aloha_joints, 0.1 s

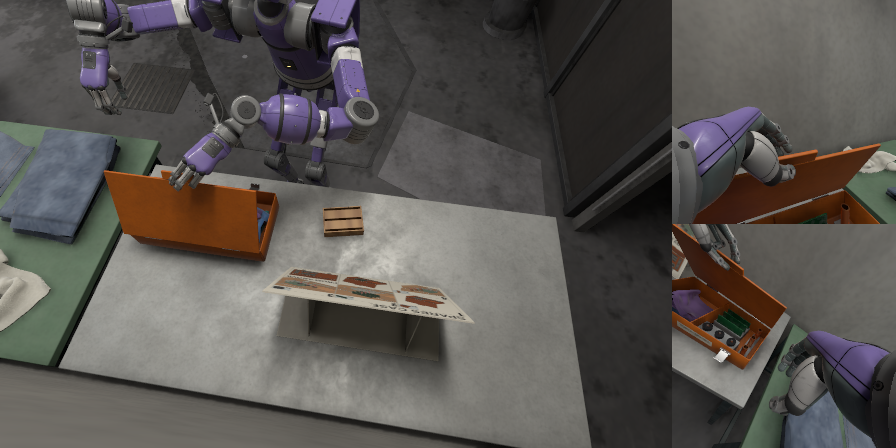R joints 104 65 -38 112 -103 96 -151, 501 -289 253, 0 0 -100, 98 18 0, 40, tips 15 19 125, 24 75 126, 6 74 125, -10 41 66. L joints 110 34 -68 101 29 -55 89, 671 4 259, 48 -54 -69, -87 -16 -47, 18, tips 15 -31 124, 24 -64 126, 6 -63 125, -10 -41 66. Torso joints 376. Base. Camera 1006 503 955, -44 -14 -89, -32 95 1
[1.924, 0.585, -1.182, 1.766, 0.508, -0.964, 1.553, 0.19, 0.015, -0.031, 0.124, 0.024, -0.064, 0.126, 0.006, -0.063, 0.125, -0.010, -0.041, 0.066, 1.818, 1.135, -0.656, 1.956, -1.790, 1.668, -2.643, 0.42, 0.015, 0.019, 0.125, 0.024, 0.075, 0.126, 0.006, 0.074, 0.125, -0.010, 0.041, 0.066, 0.376, 0.000, 0.000, 0.000]

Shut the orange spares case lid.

[1.870, 0.605, -1.182, 1.871, 0.393, -1.006, 1.607, 0.18, 0.015, -0.031, 0.124, 0.024, -0.064, 0.126, 0.006, -0.063, 0.125, -0.010, -0.041, 0.066, 1.819, 1.135, -0.656, 1.956, -1.790, 1.668, -2.642, 0.42, 0.015, 0.019, 0.125, 0.024, 0.075, 0.126, 0.007, 0.075, 0.125, -0.010, 0.040, 0.065, 0.376, 0.000, 0.000, 0.000]
